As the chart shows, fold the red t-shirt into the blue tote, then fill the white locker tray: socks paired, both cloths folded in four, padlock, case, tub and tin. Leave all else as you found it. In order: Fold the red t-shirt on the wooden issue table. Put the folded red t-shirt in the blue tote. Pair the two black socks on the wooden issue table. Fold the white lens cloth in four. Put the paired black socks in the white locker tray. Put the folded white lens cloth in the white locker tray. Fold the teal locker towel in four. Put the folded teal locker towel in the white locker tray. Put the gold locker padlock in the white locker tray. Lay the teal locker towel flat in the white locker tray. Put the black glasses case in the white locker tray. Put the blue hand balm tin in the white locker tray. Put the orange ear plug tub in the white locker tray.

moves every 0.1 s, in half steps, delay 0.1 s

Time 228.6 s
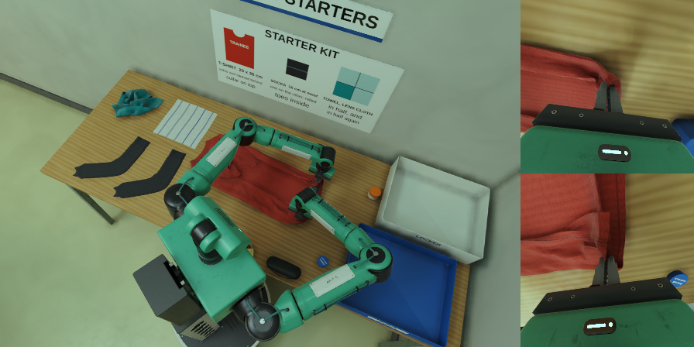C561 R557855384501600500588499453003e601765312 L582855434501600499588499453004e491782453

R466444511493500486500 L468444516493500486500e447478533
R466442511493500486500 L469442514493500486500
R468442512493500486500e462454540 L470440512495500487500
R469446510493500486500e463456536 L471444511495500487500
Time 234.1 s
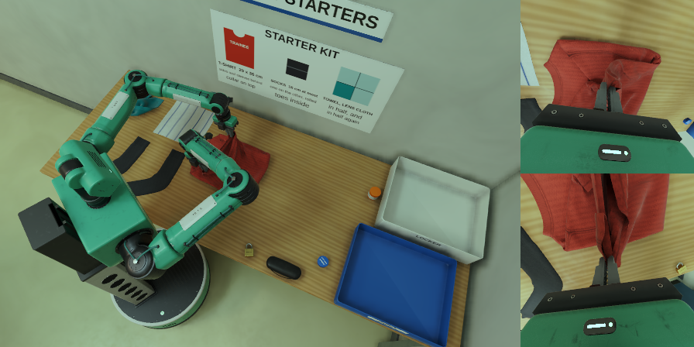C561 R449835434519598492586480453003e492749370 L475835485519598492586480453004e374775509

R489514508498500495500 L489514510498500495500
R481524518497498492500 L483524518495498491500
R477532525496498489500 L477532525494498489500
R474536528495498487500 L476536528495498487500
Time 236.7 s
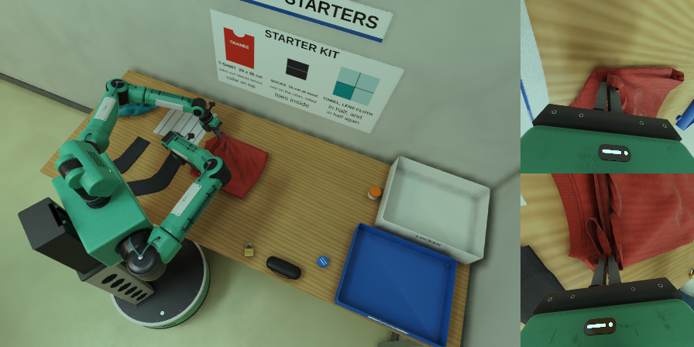C561 R434865453543588482578453459013e466778400 L460865503543588482578453458008e345794514

R499498497500500500497
R499498497500500500494
hold
R502498496500500500508
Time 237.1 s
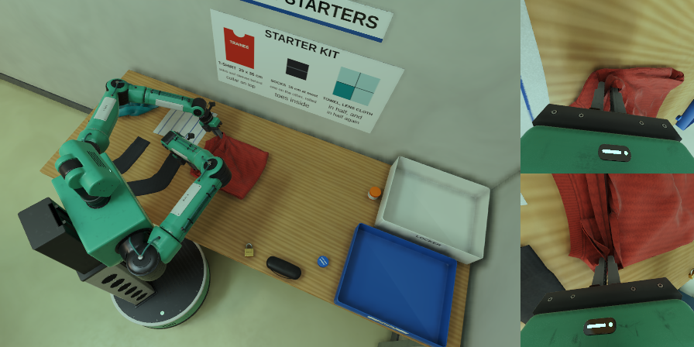C561 R434865453543588482578453459004e466778400 L460865503543588482578453459012e345794514

hold
hold
R499498497
R499498497500500500512 L501498498500500500512
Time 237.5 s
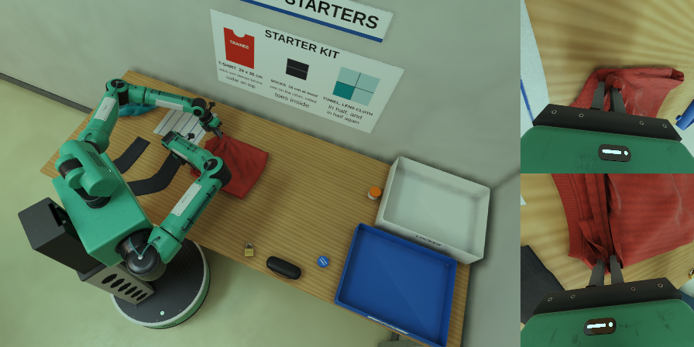C561 R434865453543588482578453459012e467778400 L460865503543588482578453459012e345794514

hold
hold
L499496497
hold
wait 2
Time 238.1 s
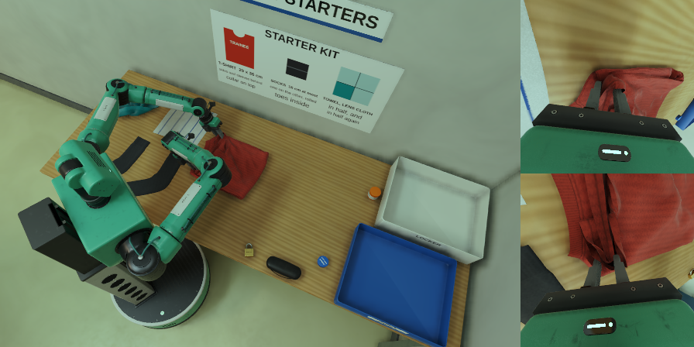C561 R434865453543588482578453459024e466778400 L460865503543588482578453459024e345794514

hold
hold
L500498496
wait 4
R496492500502500501500 L496492498501500503500
R490484502504500506500 L491484500502500505500
R484474506506500511500 L485474504505500509500
R483466508507500514500 L481466507507500514500
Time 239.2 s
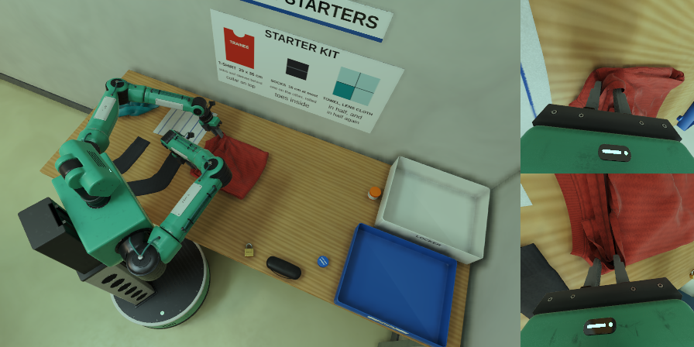C561 R433863453541590483580456458024e467778400 L459863503541590483579456458024e345793514

R487460505508500517500 L487458505509500519500
R496456500509500519500 L494456499509500519500
R506456496508500521500 L503456495509500519500
R510458493509500519500 L508458493509500519500
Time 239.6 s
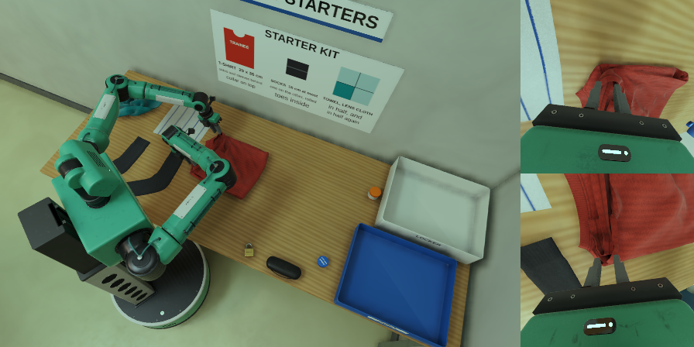C561 R431855454529595488584469456024e472775396 L456855504529595488584468456024e347788514

R510468493506500516500e532486473 L510468493508500517500
R507478494504500511500e518494486 L505478494504500511500
R501488498e507500494 L500488496502500505500
hold
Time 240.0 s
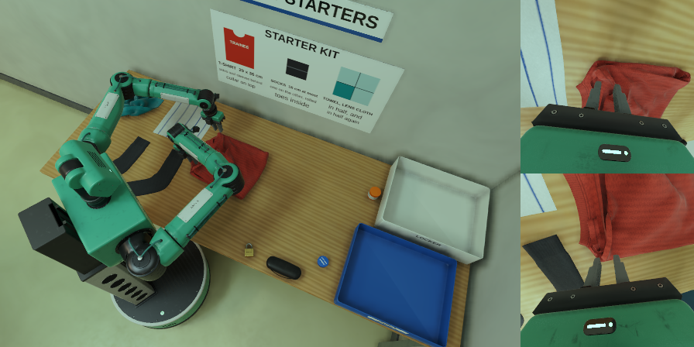C561 R432850454519598492587479455024e479773390 L458849503520598492587479455024e354783514

hold
hold
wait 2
R513498491502500501503 L513498491500500500503
R529500485501500503507 L527500484501500503507
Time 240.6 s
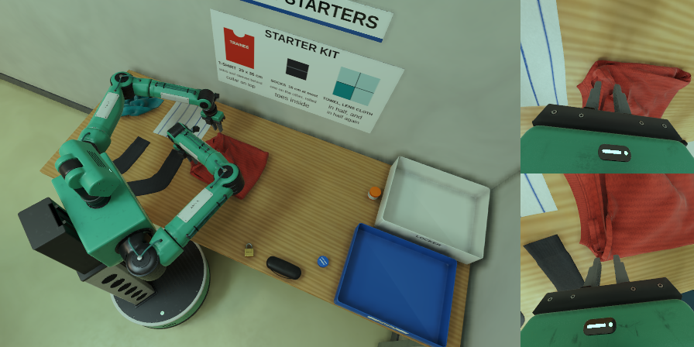C561 R432849454519598492587479455024e480773390 L458849503519598492587479455024e355783514

R553500476502500505500 L550500473502500505500e566498487
R571502471502500505504 L566500462504500506504e582492481
R580502466504500506500 L575500458504500506500
R580502465504500506505e555506435 L577502458504500506505
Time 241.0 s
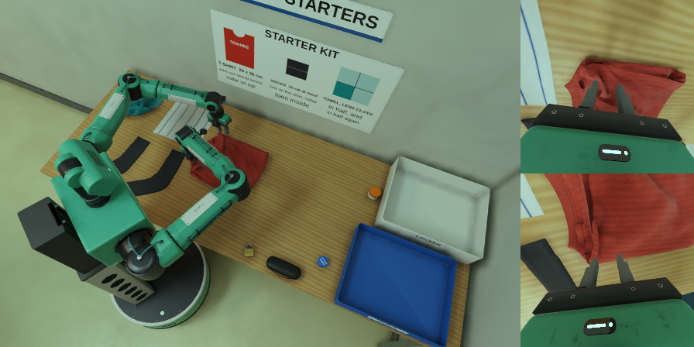C561 R442850450516598493588482455035e488773382 L467850499516598493587482455035e366782511

R581498467504500506500e550498435 L577500458504500506500
R580502466502500505505e546502435 L575500458504500506505
R580504465502500505500e541506435 L575502458504500506500
R582502465504500506504 L577502458504500506504
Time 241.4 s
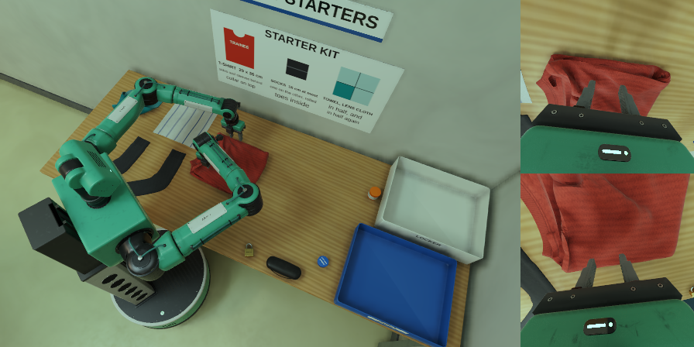C561 R459851443511599495588488455045e498773369 L483851491511599495588488455045e385782504

R582500465504500506500 L578500457504500506500
R582500465504500506505 L578498457504500506505
R580502466503500508500 L575500458504500506500
R581502467501500507504e523506442 L576502460504500506504e591506408
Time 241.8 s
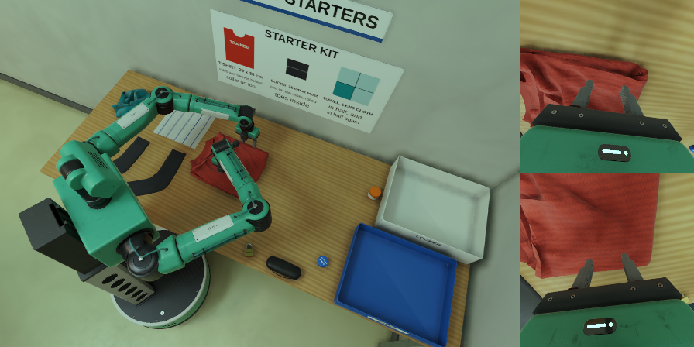C561 R476851436506600498589493455054e506775354 L500851482506600497589493454054e404784492

R580500466502500505500 L576500460504500506500
R574500468503500504500 L571500462502500505500
R558502474503500504500 L555502468503500504500
R539500483501500503500 L536500479
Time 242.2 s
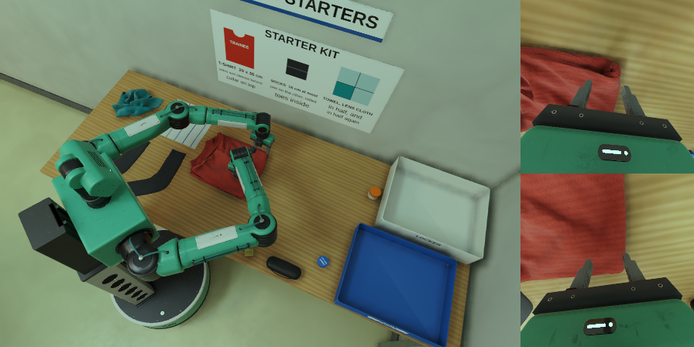C561 R492852429501600499589499455058e511776341 L516852474501600499589499454058e422785471

R517498492 L515498492
R503498499500500500503 L500496500500500500503
hold
hold
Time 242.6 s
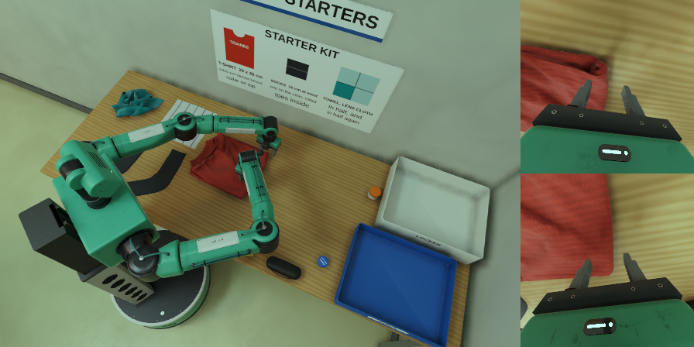C561 R498852427500600500589500455061e512777338 L521852471500600500589500454061e428786461

L495498497
hold
hold
hold
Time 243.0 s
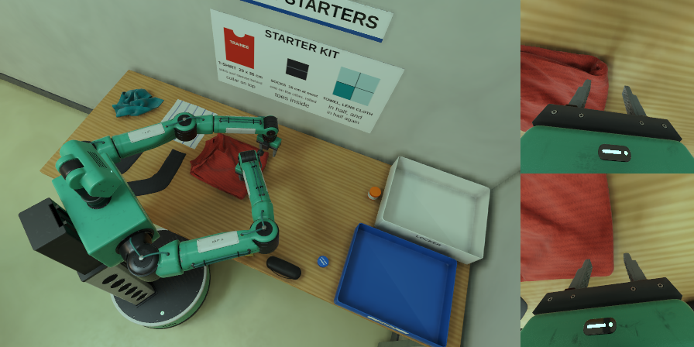C561 R498852427500600500589500455061e512777338 L521852471500600500589500454061e428786460

hold
hold
R496498503 L491496500
L488496501
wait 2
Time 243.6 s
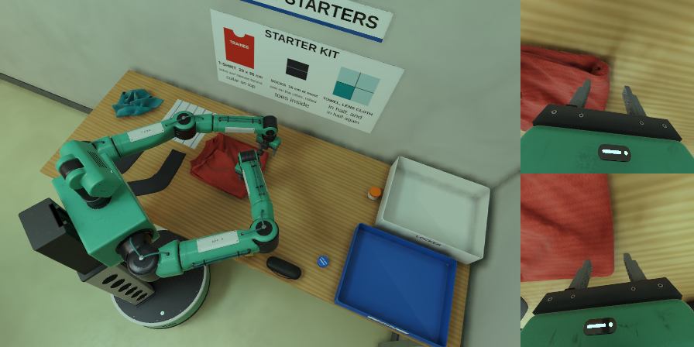C561 R498852427500600500589500455061e511777338 L520852471500600500589500454061e428786462

hold
R497498501
R494496504 L492498503 B500500499
R492496507 L488498508501498498500 B500500497
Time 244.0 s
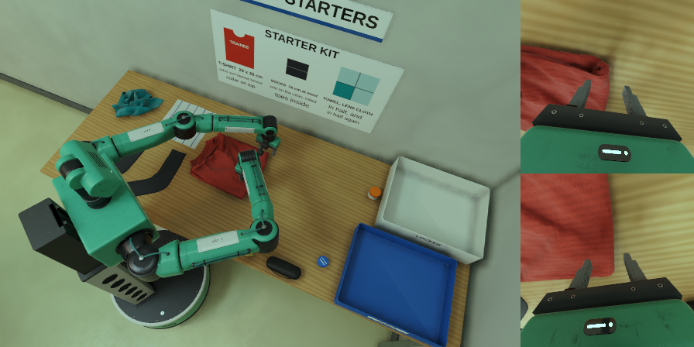C561 R498852427500600500589500455061e511777338 L520852471500600500589500454061e427786462

R490498511500498500500 L485498513 B500500494
R488498516500496500500 L480498519500496500500 B500500491
R485498522500494500500 L478498523500494500500 B500500489
R484498526500494500500 L473498529500494500500 B500500486
